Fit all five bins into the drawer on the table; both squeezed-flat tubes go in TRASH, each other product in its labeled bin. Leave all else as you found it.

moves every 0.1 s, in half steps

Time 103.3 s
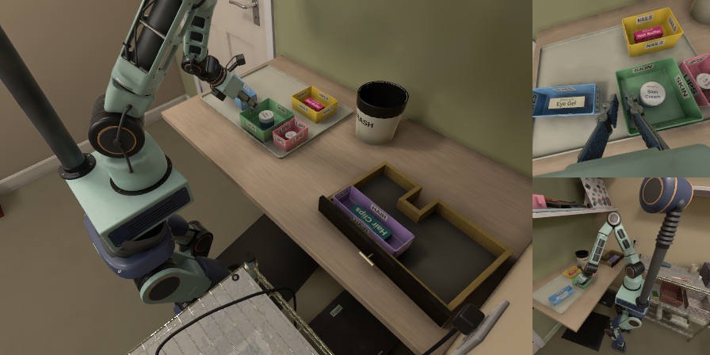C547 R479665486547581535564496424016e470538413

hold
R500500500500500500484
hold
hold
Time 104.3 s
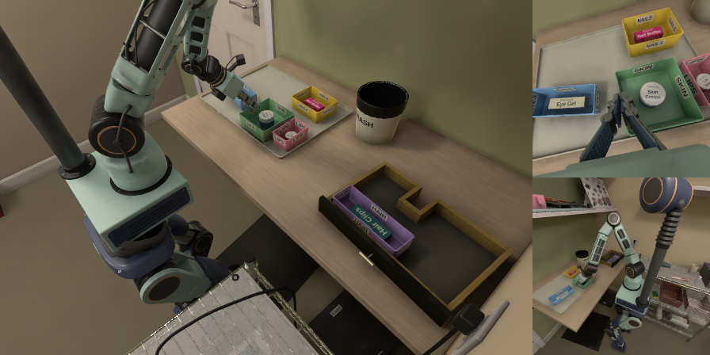C547 R479665486547581535564496424002e470538413

R500472500495500497500
R500446500
R500424500
R506412492500502497500e406440448
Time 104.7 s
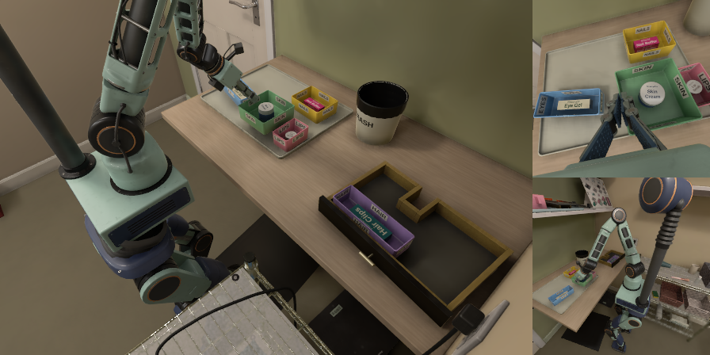C547 R479654486548581533564494423002e458529408

R517416480500506497500
R538442455499516498500
R559470431499524498500
R569490420500526500500
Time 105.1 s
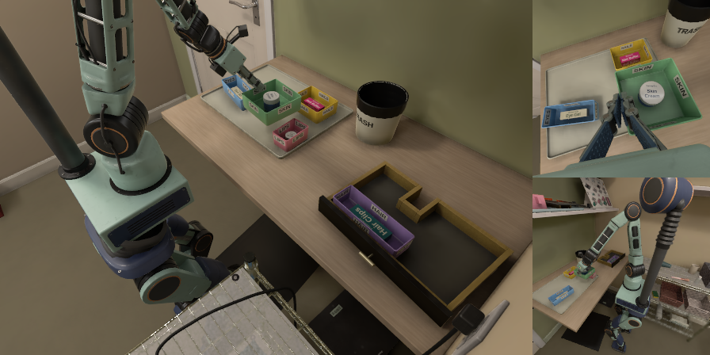C547 R487642476551581528555494417002e439520398

R571496416499528498500
R571496414497530497500
R571498416499528498500e501500486
R571498416499528498500
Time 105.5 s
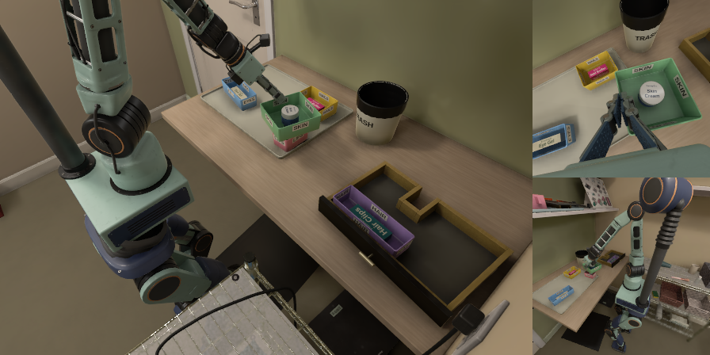C547 R501641460555581518539494408002e434519395

R571498416499530498500
R569496418499530498500
R569496415499528498500
R571498414497528500500
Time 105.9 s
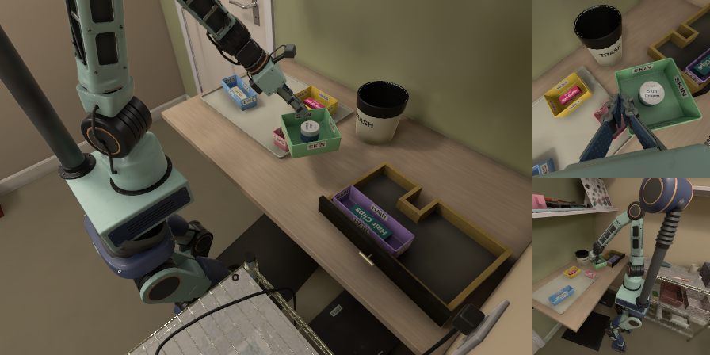C547 R519641440558581505516495401002e438519392

R571498416497528500500e539512475
R569496418499528498500e540514473
R568496416499528498500
R568496416497528497500
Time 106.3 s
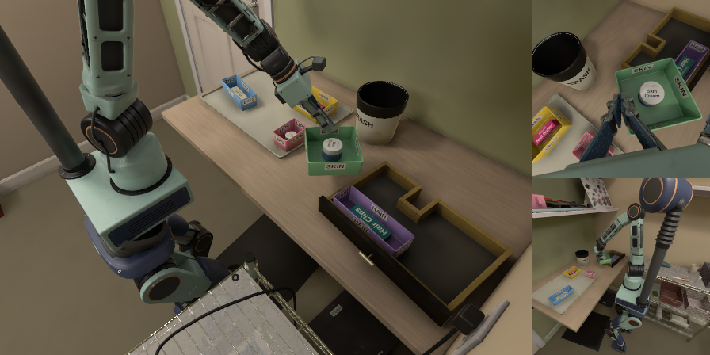C547 R534641422557581492494494400002e446522386

R569498418499528498500
R569496418499530498500
R568496416499528498500e546526471
R568496419497528500500e545528470
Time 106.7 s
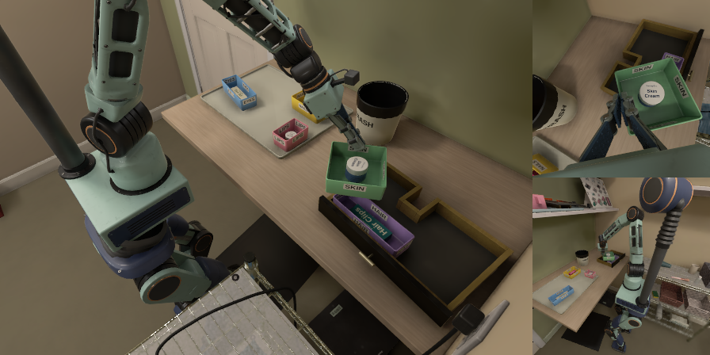C547 R550641404555581480473494404002e456527380

R569496418499528498500e546532474
R569498418499528498500
R568496416499528498500
R569496418499528498500
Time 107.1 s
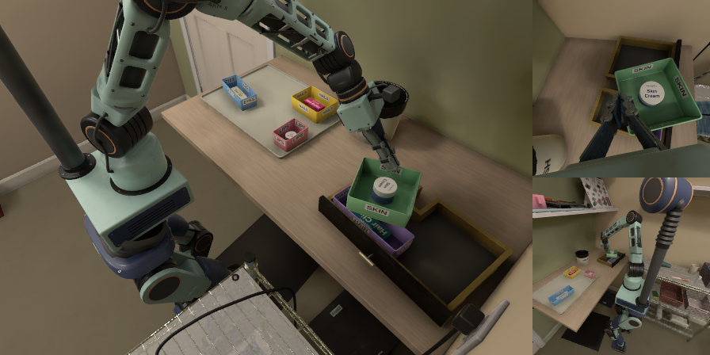C547 R565641385548582468452494412002e466534374

R568496419499526498500
R568498419497526500500
R568498419496528498500e554554483
R570500419497528497500
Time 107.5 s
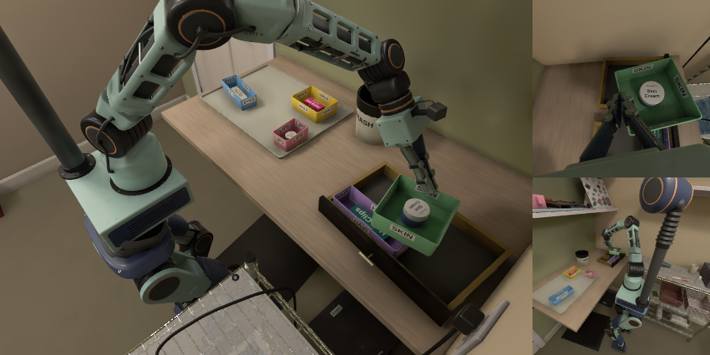C547 R580641367540581458435493424002e477545370

R568506419499528498500
R558520430499526498500
R548534446499524498500
R531532466496516498500
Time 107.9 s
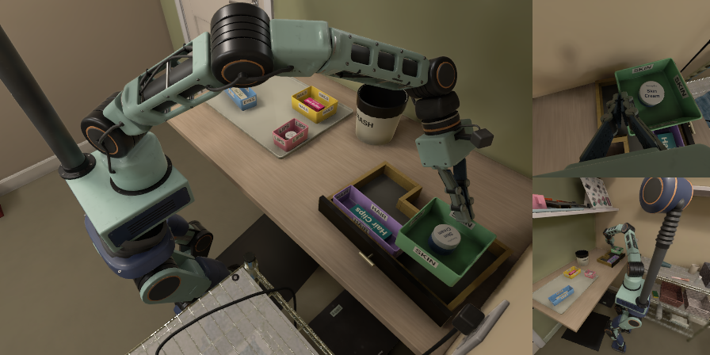C547 R593645352531582451421493439002e490560369

R517522483496510498500
R506508495499504498500
R500502500
hold
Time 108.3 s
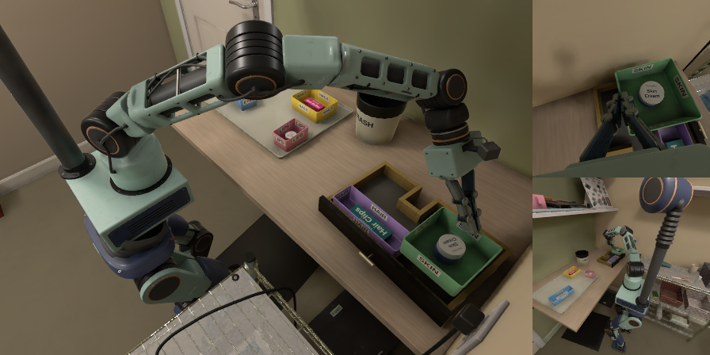C547 R596649349529581449418494443002e492565370

hold
R501496502498500501500
hold
R498504501
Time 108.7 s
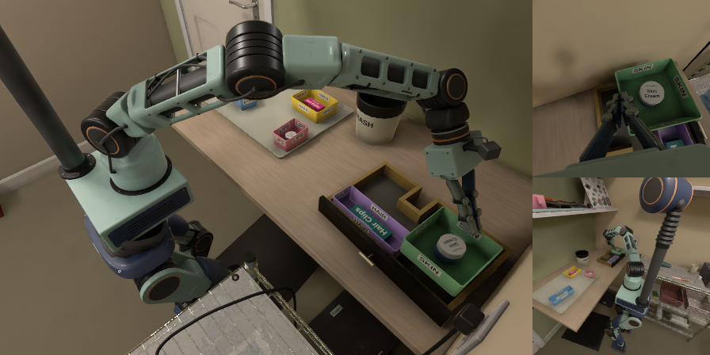C547 R596649349529581449418493443002e493565370

R498512501496502501500
R501520502
R501528502
R499534498
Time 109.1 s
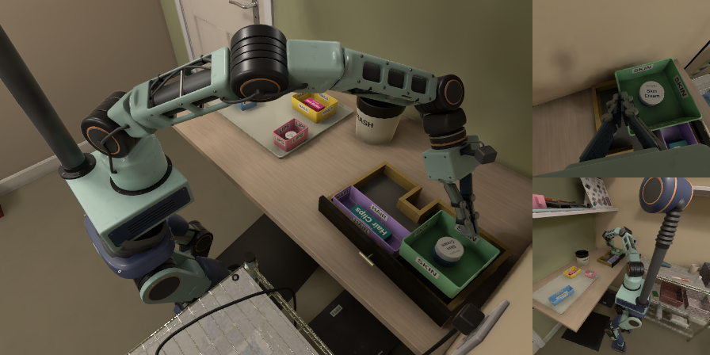C547 R596652350528580448418492444002e494567371

R497534500
R498532501
R498530501
R498526501
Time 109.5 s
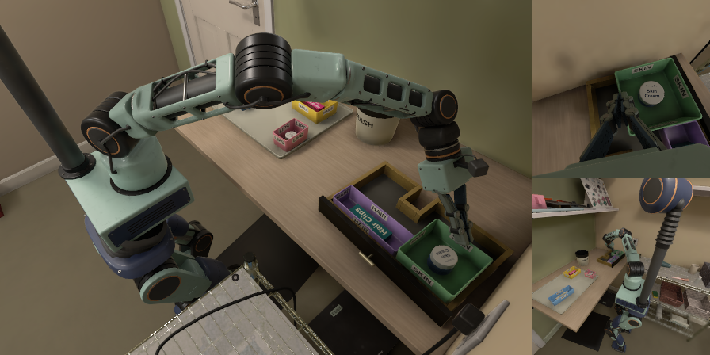C547 R596661349529580448418492444002e496571371

R498520501
R500514500500500500510
R500506500500500500507
hold
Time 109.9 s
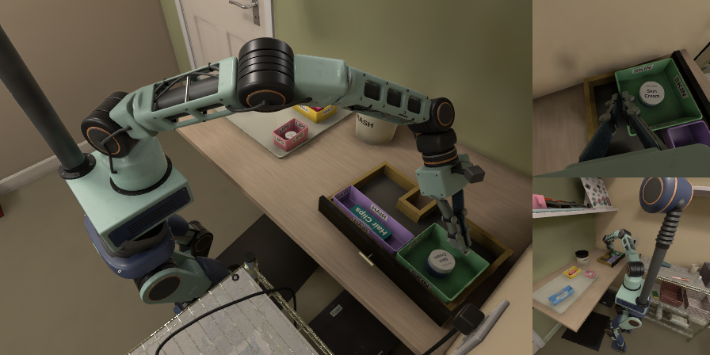C547 R596664349529580448418493444012e496572371

hold
hold
hold
R500488500
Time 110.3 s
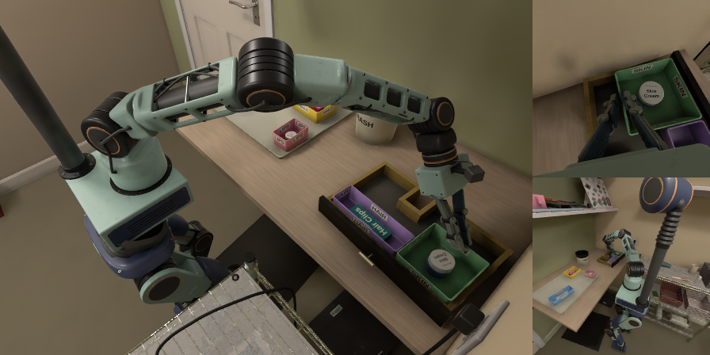C547 R596664349529580448418492444013e496572371

R498472501
R495448507500498500500
R487434516500494500500
R467444541500482500500
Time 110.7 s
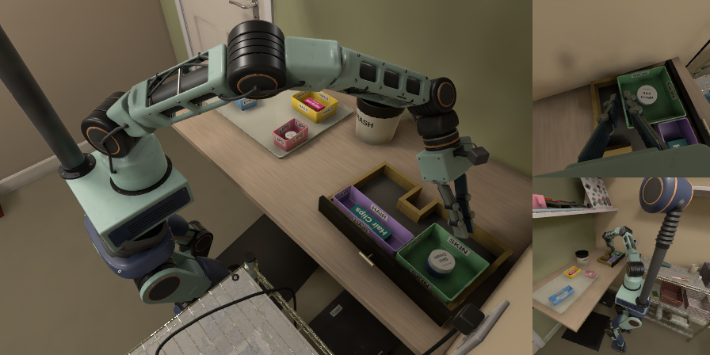C547 R594652352531580449420493440013e493565371

R446466569500470500500
R434486583500466500500
R432496584500464500500e444430503
R432500584500464500500e446440504
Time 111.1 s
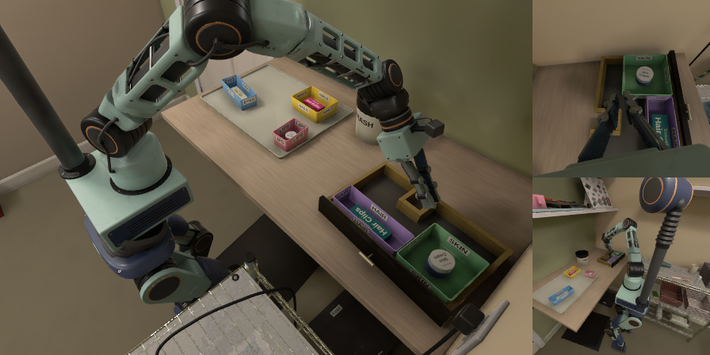C547 R579649370544579458439493421013e481548372

R433500585502464499500
R433500588502464499500
R432500587500464500500
R432500587501464502500
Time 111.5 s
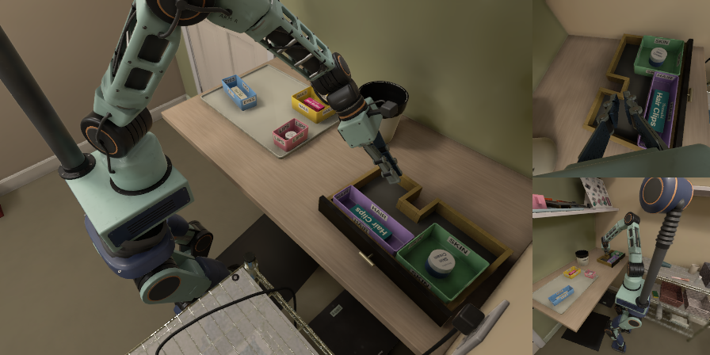C547 R564649389555579472463494407013e469536376

R433500585501464502500e456466513
R433500585501464502500e459470511
R433500585502464499503e460474515
R433500585502464499500e462476517
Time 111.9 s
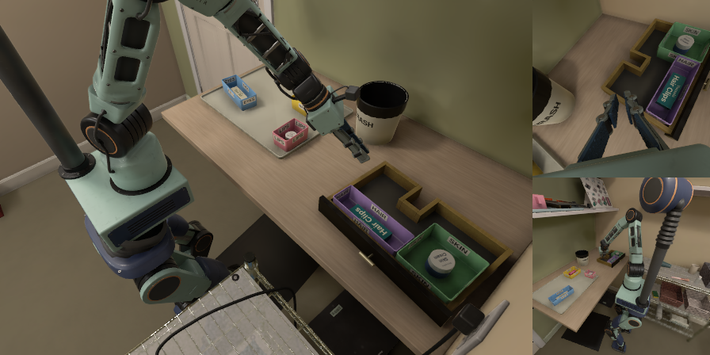C547 R551649405561578487486495401015e460529379

R432500587501464502500e463478515
R433500585501464502500
R433500585502464499500
R432500587502462499500
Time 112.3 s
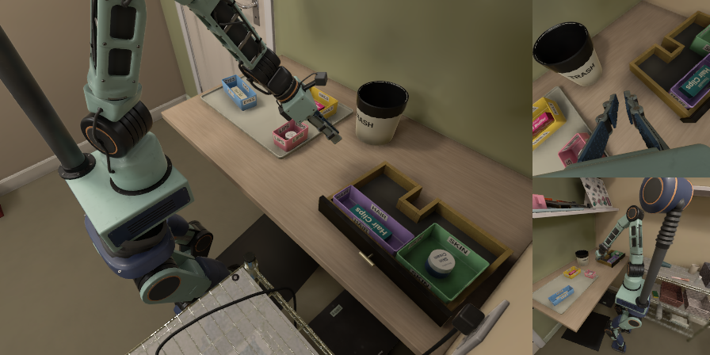C547 R534649426563578507517495402016e452525383

R433500585503462500500
R432500587503462500500
R432500584503464500500e488496502
R434502583501464502500e502502496
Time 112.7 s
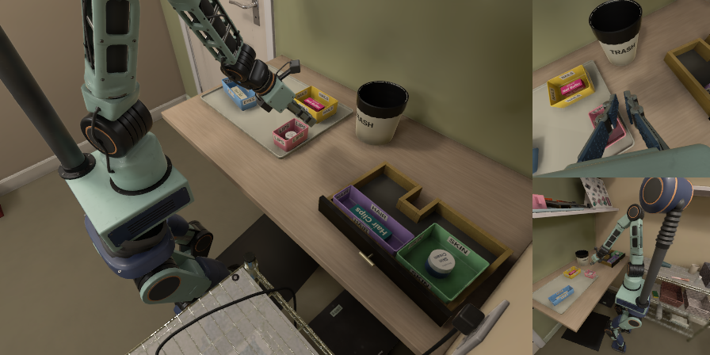C547 R519649445558577525543496410016e448523385

R438510582501462502500e519508494
R445526571503464500500
R456536559503470500500
R470534539503478500500
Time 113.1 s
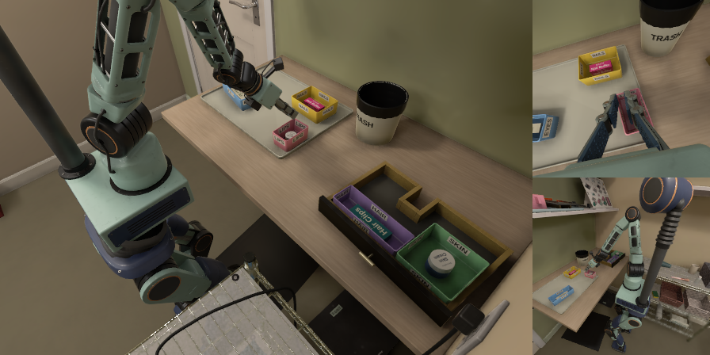C547 R507654459551577539564497423016e457527383

R484526521500486500500
R492514509500492500500
hold
hold
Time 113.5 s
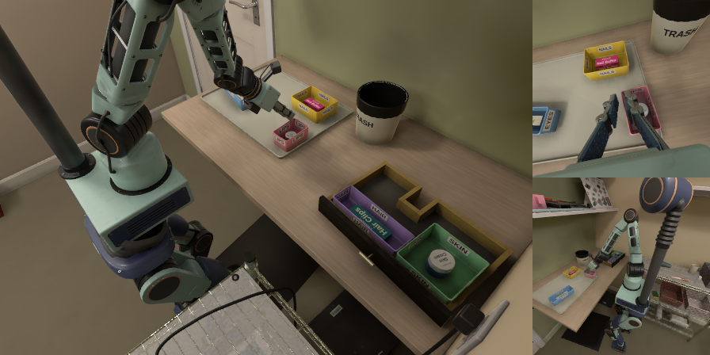C547 R506657461549577541568497426016e463531382

hold
R500508497
R500516497
R500522497
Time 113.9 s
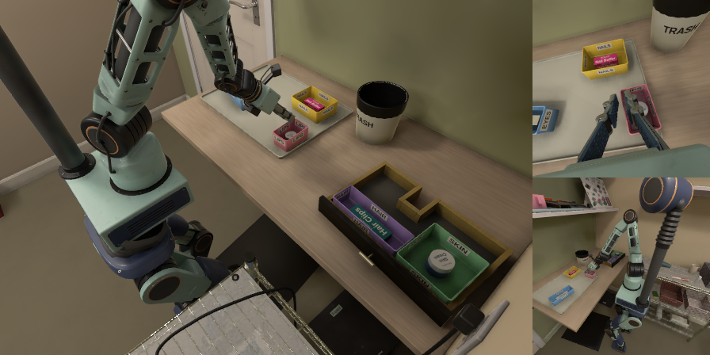C547 R506659461549577541567497426016e466532381

R500524500
R500522500
R500518500500502500500
hold
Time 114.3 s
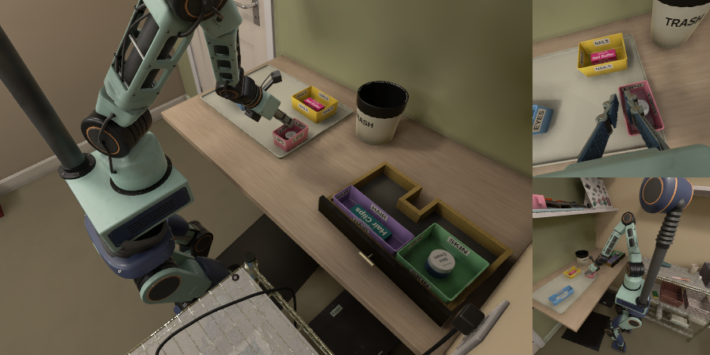C547 R506663461549577541567497426016e472537381

R500502500500500500500
hold
R500500500500500500484
hold
hold
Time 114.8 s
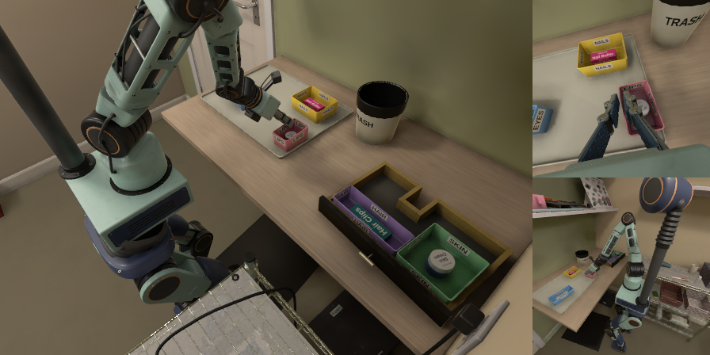C547 R506663461549577541567497426007e472538381

hold
hold
hold
hold
hold
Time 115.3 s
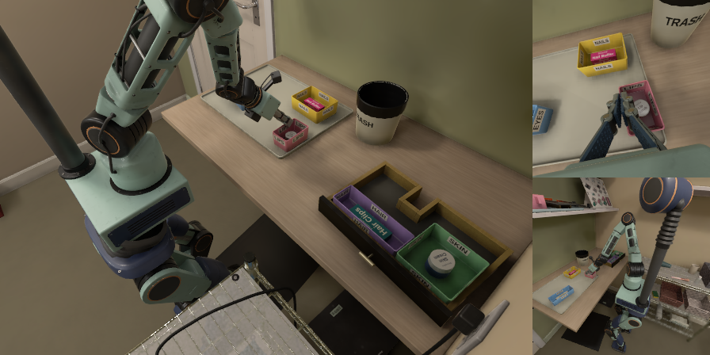C547 R506663461549577541567497426002e472538381

R503488500
R504472502
R505444503499500498500
R510422499499502498500
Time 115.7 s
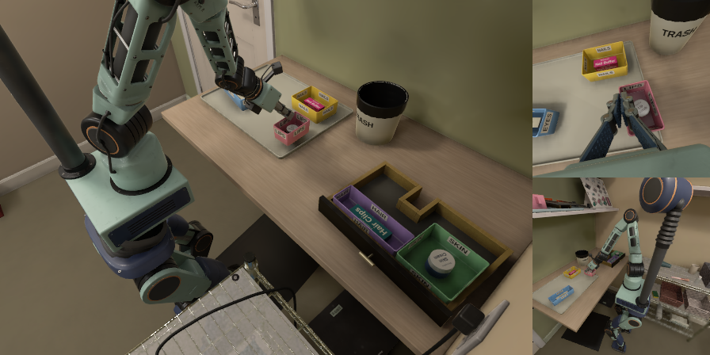C547 R507655461549577541567497426002e464531382

R521412485499510498500
R534418466500520500500
R548446446500528500500
R555476432500534500500
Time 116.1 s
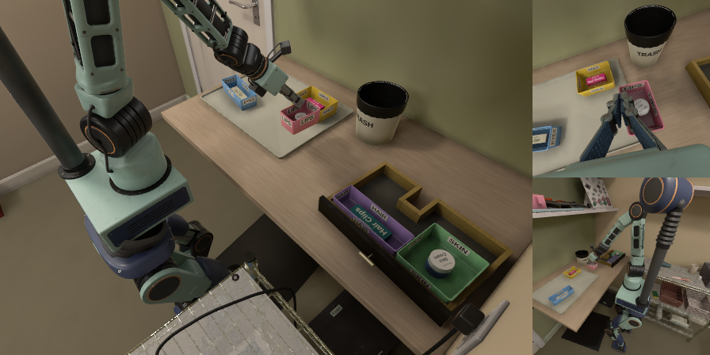C547 R515640452555577532554497416002e437519390

R558492427500538497500
R555498422499538498500
R555500422499538498500
R556500424499538498500
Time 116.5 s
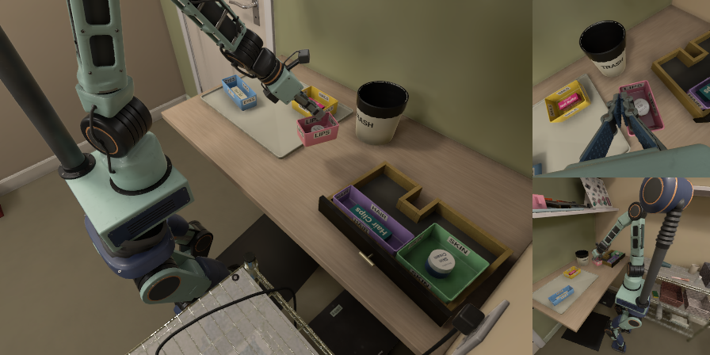C547 R528640436562577515528497404002e438519390

R554502425498538501500
R557500425500538500500e535512483
R557498428499538498500e540514479
R558496427499538498500
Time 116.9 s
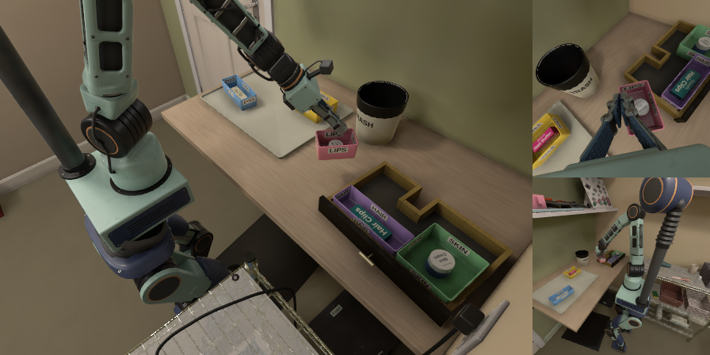C547 R541640419564577496499496400002e446522387

R558498427500536500500
R558498427500536500500
R558496427499538498500
R558496430499538498500
